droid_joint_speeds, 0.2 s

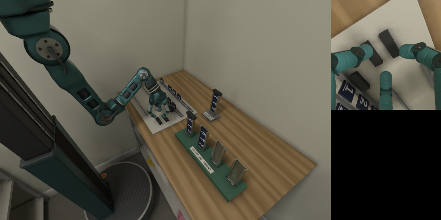R joints -11 4 118 -37 -102 -127, 413 -2 930, 0 0 -100, -55 84 0, 41, tips 0 -29 153, 25 15 153, -25 14 152. Torso joints 753. Base. Camera 191 -587 1551, 29 66 -69, 89 -45 -5

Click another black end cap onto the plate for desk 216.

[-0.09, -0.09, -0.22, 0.00, 0.21, 0.26, 0.72, 0.000, 0.000, 0.000, 0.000, 0.000, 0.000, 0.000, 0.000, 0.000, 0.000, 0.000, 0.000, 0.00]
